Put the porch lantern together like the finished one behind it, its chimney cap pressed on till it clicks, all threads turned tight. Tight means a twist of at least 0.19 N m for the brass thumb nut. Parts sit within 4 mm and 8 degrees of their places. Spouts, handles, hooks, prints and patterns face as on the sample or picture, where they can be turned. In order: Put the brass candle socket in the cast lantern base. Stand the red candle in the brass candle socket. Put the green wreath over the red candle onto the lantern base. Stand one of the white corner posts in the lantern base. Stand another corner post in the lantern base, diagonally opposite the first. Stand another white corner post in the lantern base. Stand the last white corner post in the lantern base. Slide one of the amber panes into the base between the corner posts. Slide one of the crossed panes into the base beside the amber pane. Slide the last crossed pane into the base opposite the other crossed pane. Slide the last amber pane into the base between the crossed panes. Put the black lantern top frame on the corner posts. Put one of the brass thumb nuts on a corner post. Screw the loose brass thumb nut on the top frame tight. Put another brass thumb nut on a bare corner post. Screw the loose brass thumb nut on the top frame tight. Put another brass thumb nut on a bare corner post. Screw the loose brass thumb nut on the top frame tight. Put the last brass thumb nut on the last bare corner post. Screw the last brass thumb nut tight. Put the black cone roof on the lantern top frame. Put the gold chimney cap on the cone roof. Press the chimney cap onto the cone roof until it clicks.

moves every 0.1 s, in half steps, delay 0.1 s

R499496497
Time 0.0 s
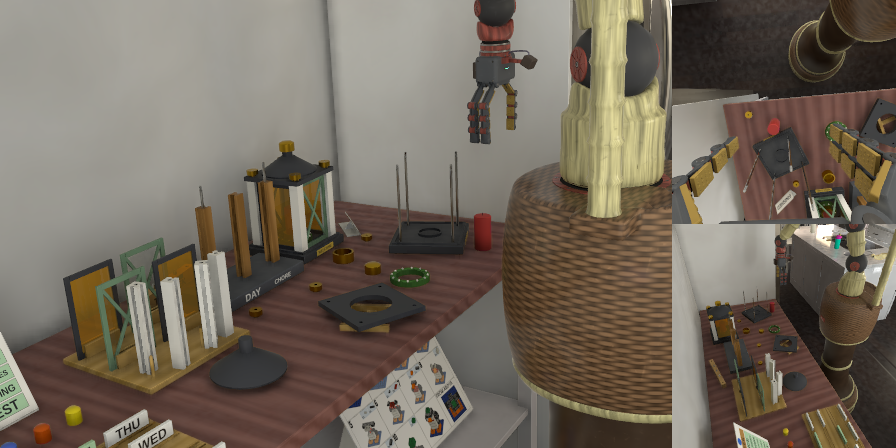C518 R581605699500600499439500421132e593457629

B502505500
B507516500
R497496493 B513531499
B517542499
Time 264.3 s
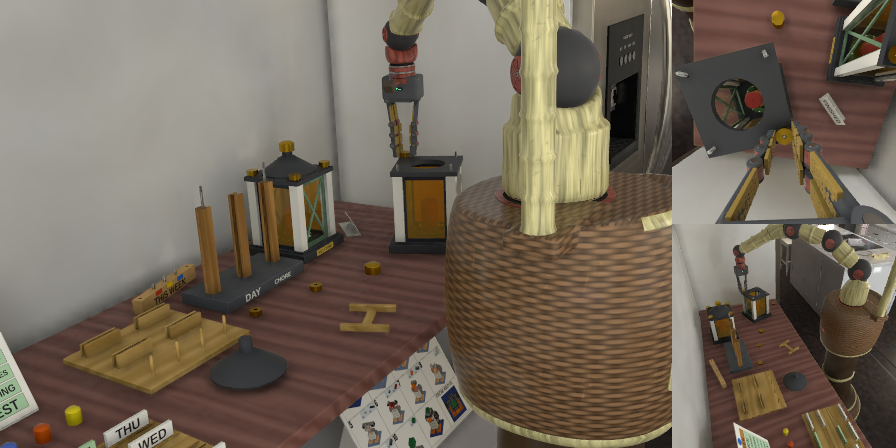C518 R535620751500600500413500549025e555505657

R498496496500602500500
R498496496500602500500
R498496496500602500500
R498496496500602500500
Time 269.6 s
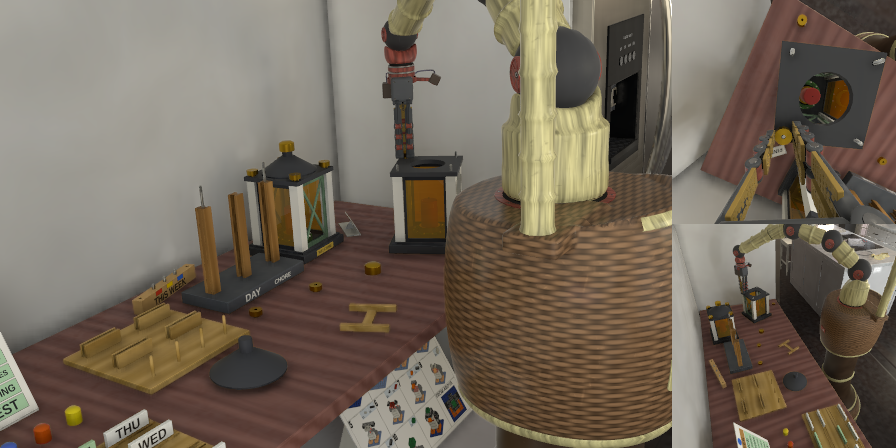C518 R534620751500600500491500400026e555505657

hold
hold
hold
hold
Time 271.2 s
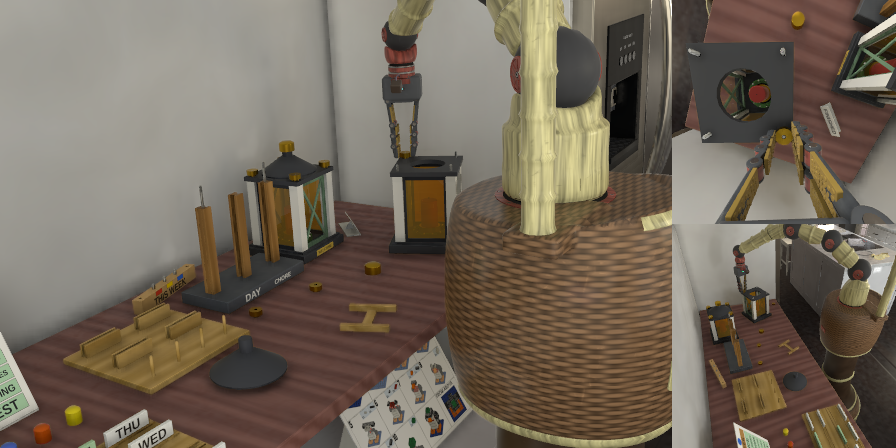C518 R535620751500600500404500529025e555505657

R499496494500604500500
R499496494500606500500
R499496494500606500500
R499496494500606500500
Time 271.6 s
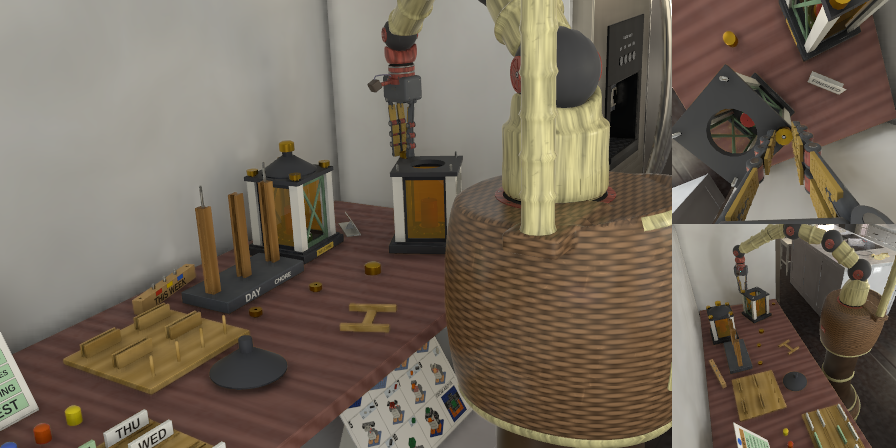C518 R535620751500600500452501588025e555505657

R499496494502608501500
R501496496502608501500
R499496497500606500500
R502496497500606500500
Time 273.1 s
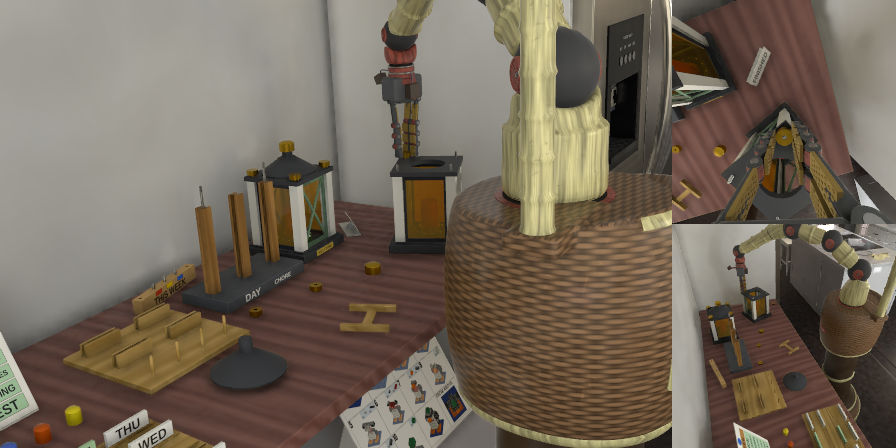C518 R534620751500600500580500560025e555505657

R502496494498534499500
R502496494500522500500
hold
hold
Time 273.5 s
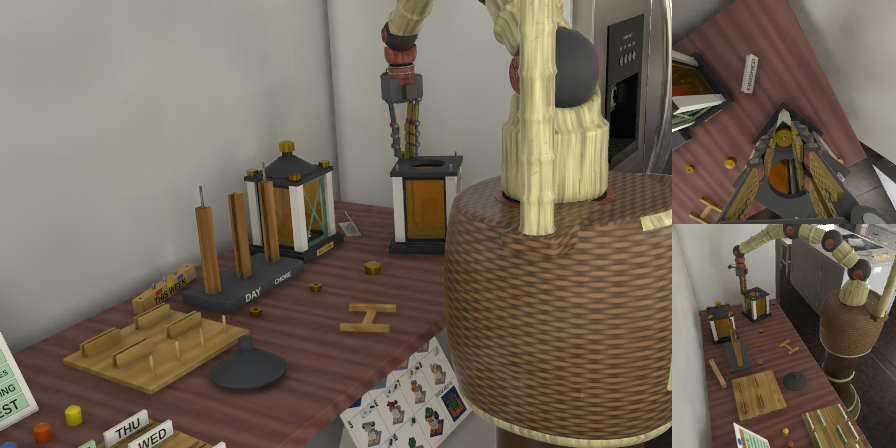C518 R534620751500600500590500544025e555505657

hold
hold
hold
R500496493498502499516
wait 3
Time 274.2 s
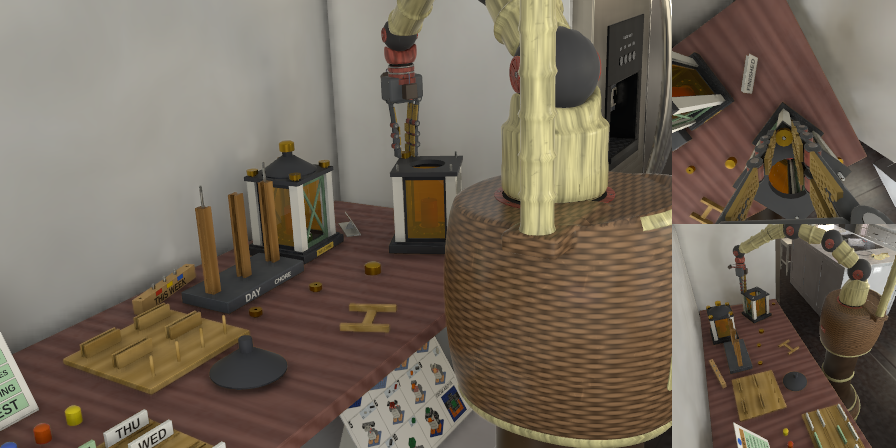C518 R534620751500600500590500544025e555505657

hold
hold
R501496498
hold
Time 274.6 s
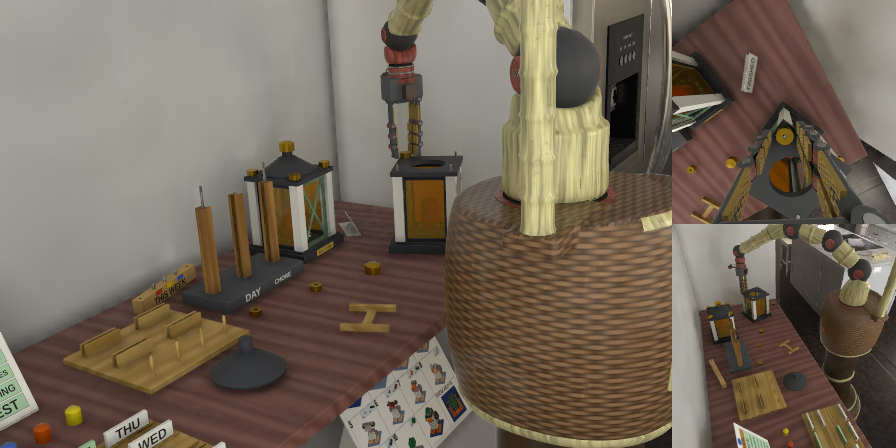C518 R534620750500600500590500543041e555505657

hold
hold
R501478496
R502456494500498500500
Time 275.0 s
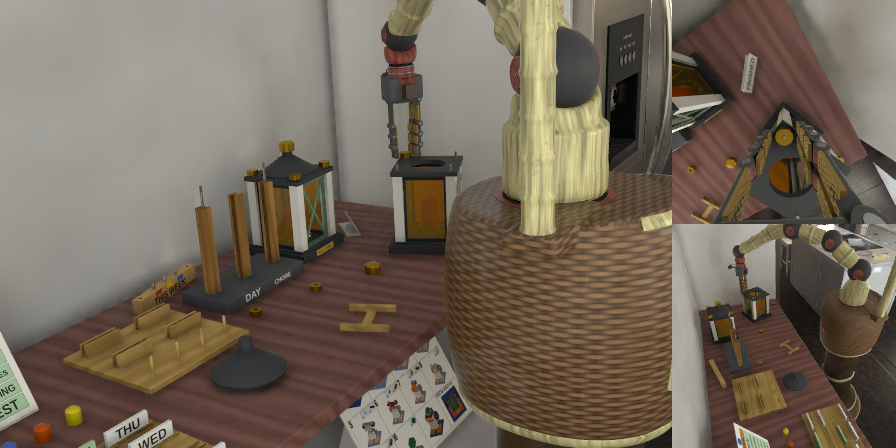C518 R534620751500600500590500543041e555505657

R511432491502494501500
R525424488502486501500
R544446482500476500500
R556478475498468499500
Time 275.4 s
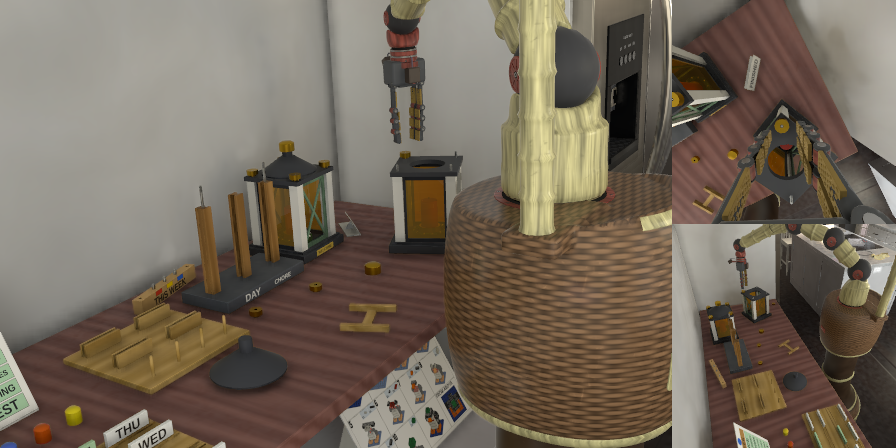C518 R537609750500600500588500548041e557497653

R561500474498464499500
R561500479500462500500
R563502476500462500500
R563502473500464500500
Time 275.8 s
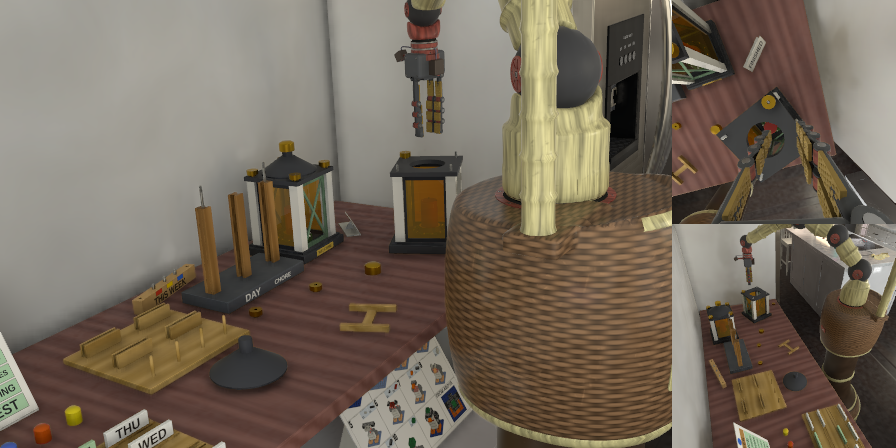C518 R550607745500600500573500569041e563491650

R564500474500464500500
R561500474498464499500
R563502476499464497500
R563502476501464498500
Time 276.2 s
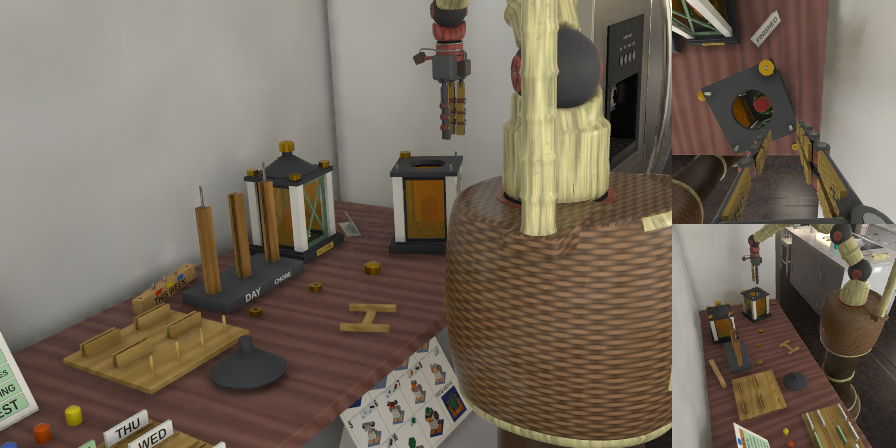C518 R563608740500600500551501586041e570487648

R561502474500464500500
R561502474500464500500
R560504476500464500500
R560510476500464500500
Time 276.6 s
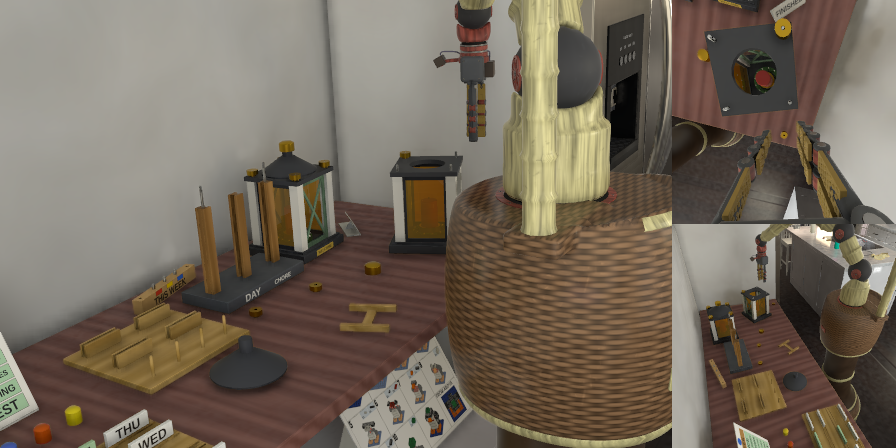C518 R577609736500600500526500597041e577484645

R554520479499462497500
R545532480499462497500
R533548484500464500500
R525554488500464500500
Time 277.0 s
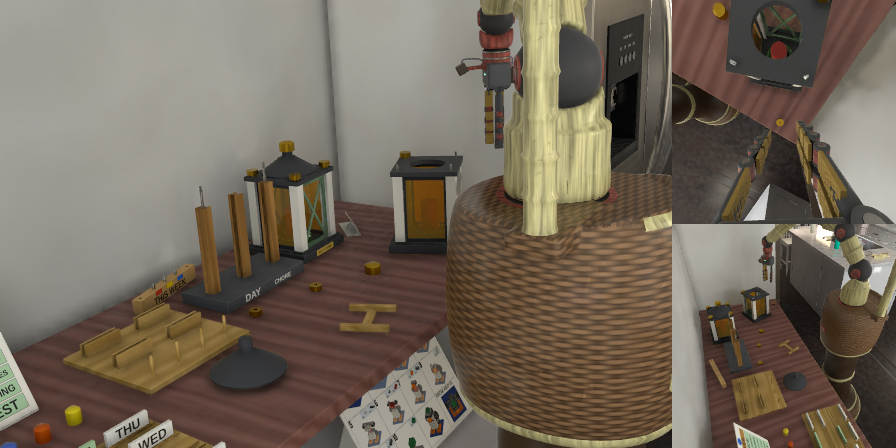C518 R589614732500600500497500600041e582485645

R520558489501464498500
R520560489501464498500
R520560489500464500500
R520560492500464500500
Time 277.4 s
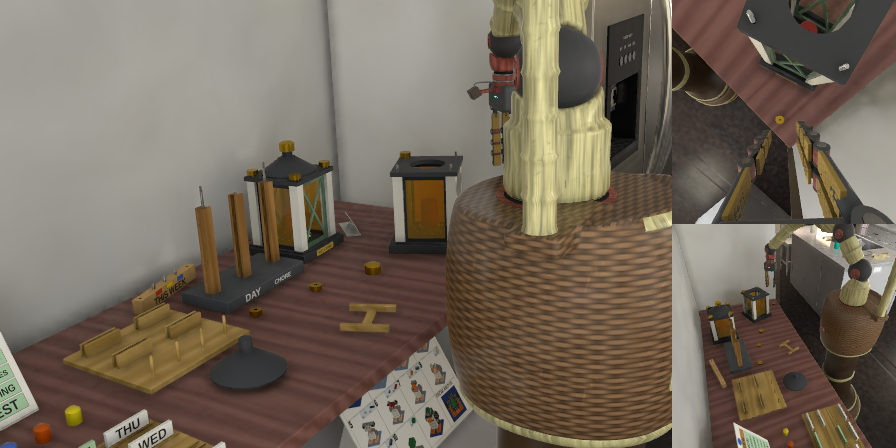C518 R593628730500600499471501596041e585492648

R518568491500464500500
R516576491503466499500
R510584492503478499500
R506584495503490499500
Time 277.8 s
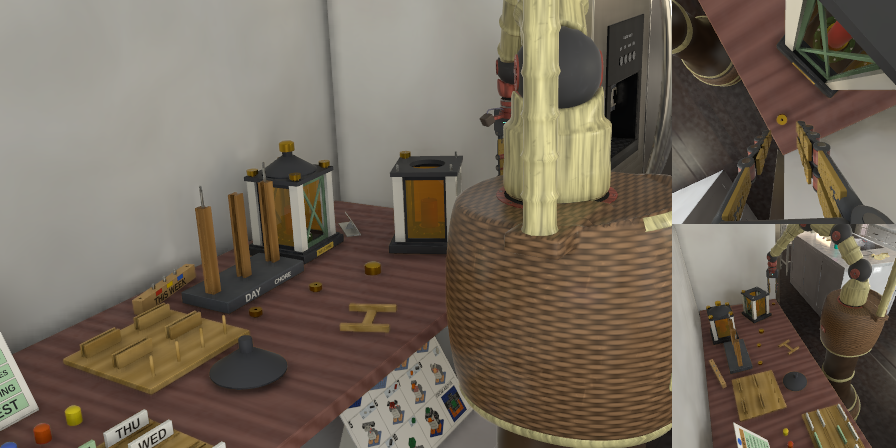C518 R597644729500600499446501584041e588501653

R503568495500496500500
R502544497
R501518498
hold
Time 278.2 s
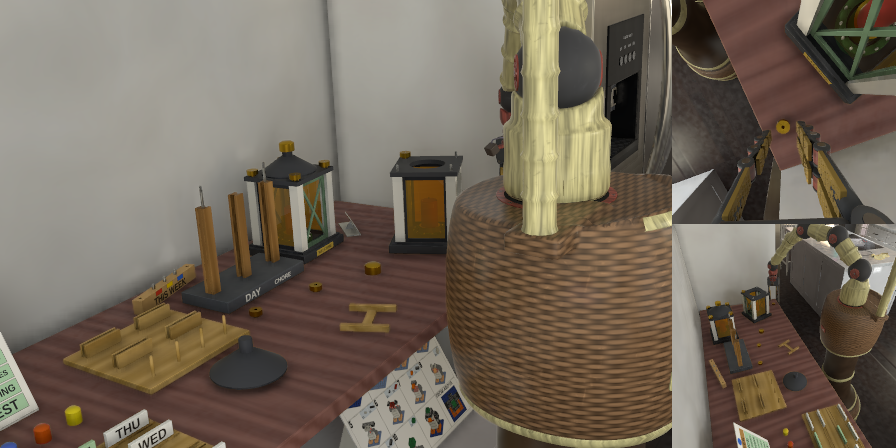C518 R598659729500600499442501581041e589512657

hold
hold
hold
hold
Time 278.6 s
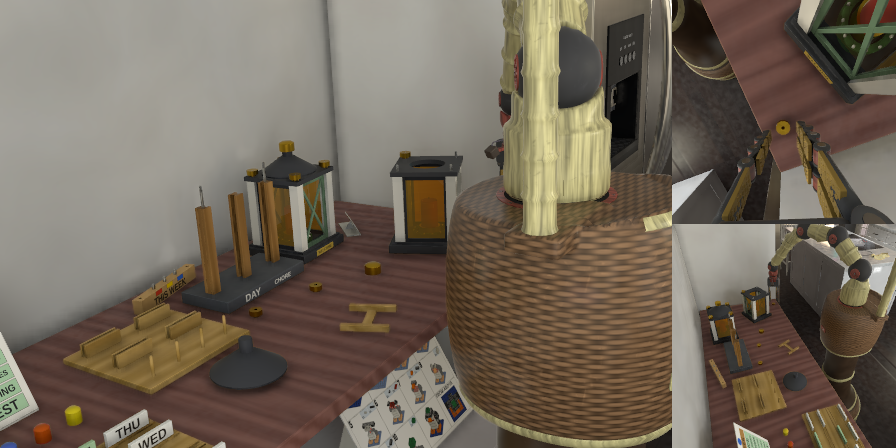C518 R598660729500600499442500581041e589513657

R499496497
hold
hold
R501508496
R503522495
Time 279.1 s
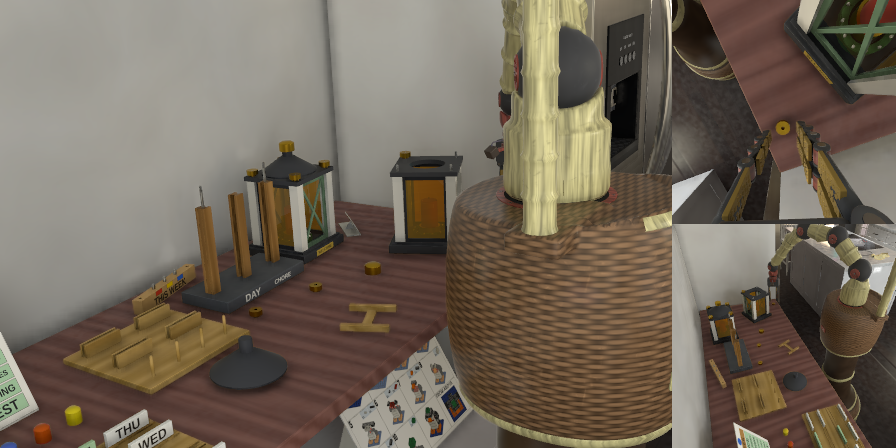C518 R598660729500600499442500581041e589513657

R503534495
R501536498
R499530497
R499520497
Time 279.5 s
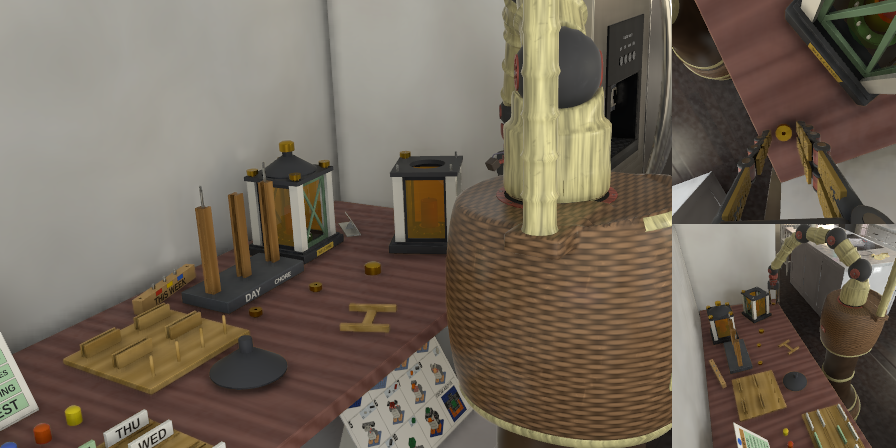C518 R599668728500600499442501581041e590518659

R499508497
hold
hold
hold
R501496498500500500472
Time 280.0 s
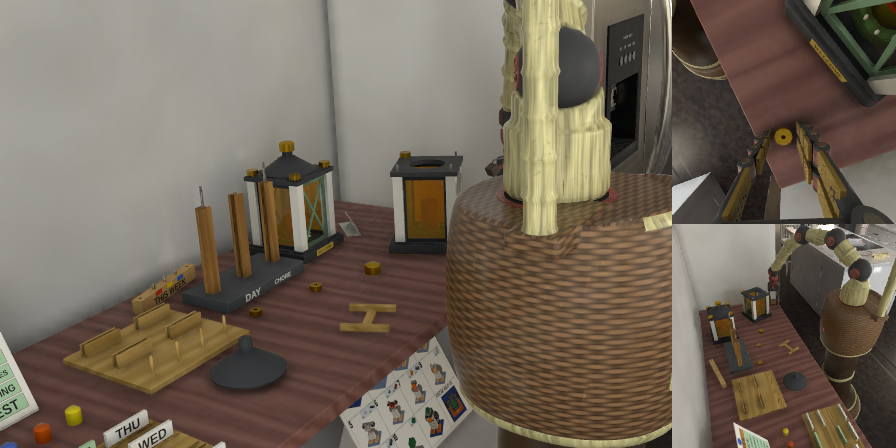C518 R598670728500600499442501581041e590521660

hold
R501496496
hold
hold
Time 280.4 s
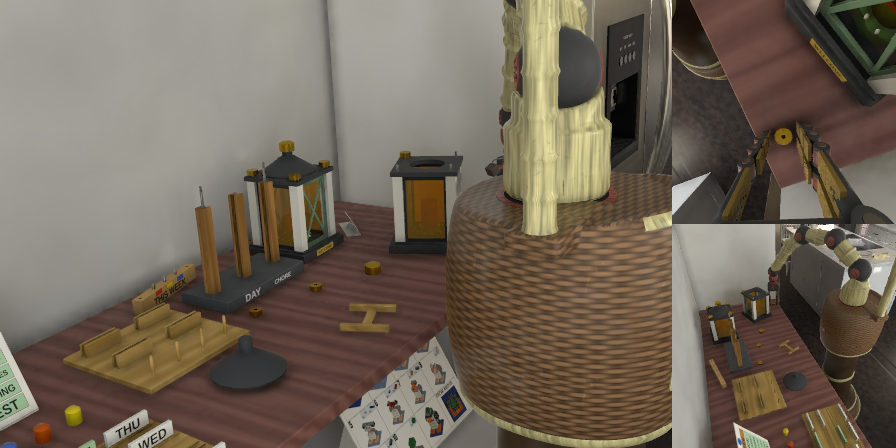C518 R599670728500600499442501581039e590521660

hold
hold
hold
hold
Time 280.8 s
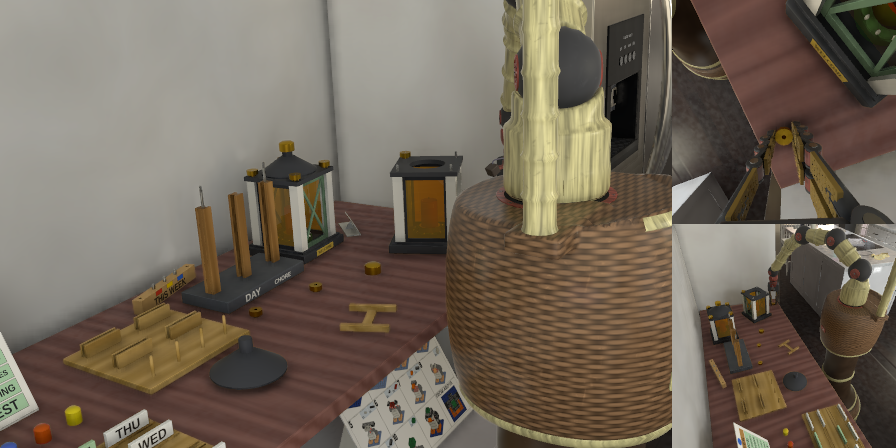C518 R599670728500600499442501581025e590521660

hold
R499492497
R499478497
R501458498
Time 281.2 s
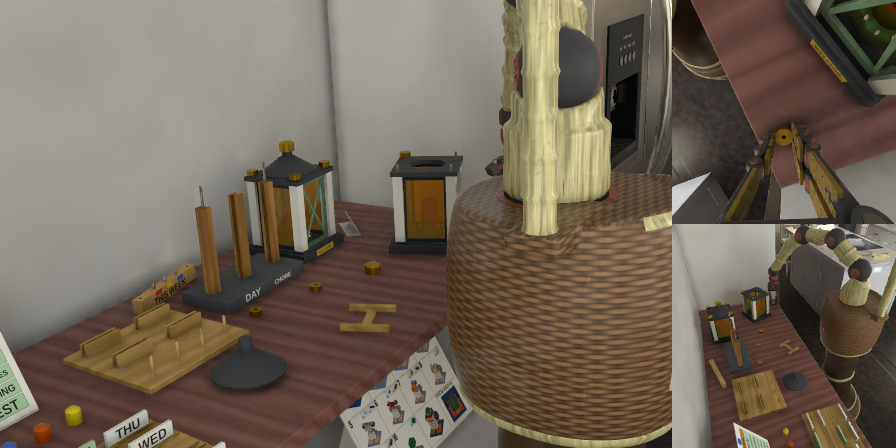C518 R598670728500600499442501581025e590521660

R501432498
R501416496500498500500
R498410496500490500500
R497418498500480500500
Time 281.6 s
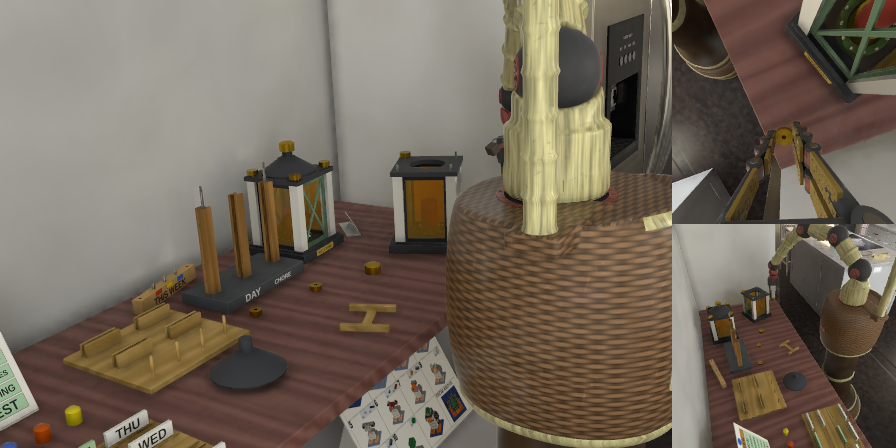C518 R599655728500600500441500581025e589511657

R496436499500470500500
R494454501500466500500
R494466498497464501500
R494468498498462499500
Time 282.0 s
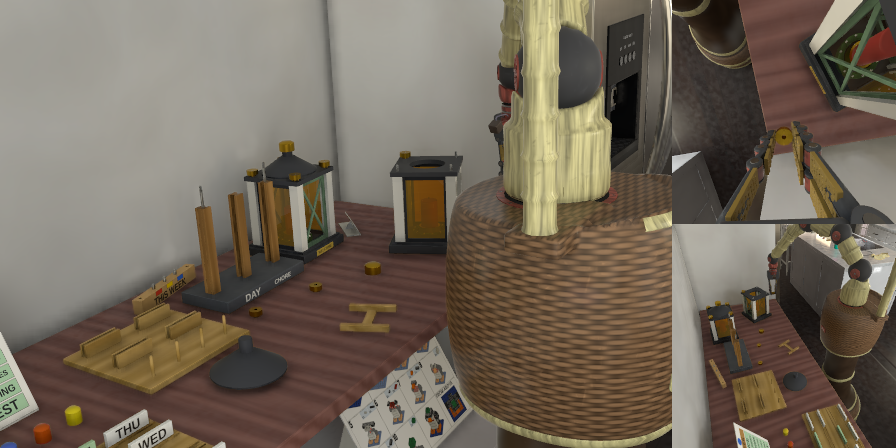C518 R597643729500600500424500565025e588501653

R494470501500464500500
R494472498500464500500
R494474498500464500500
R493474500500464500500
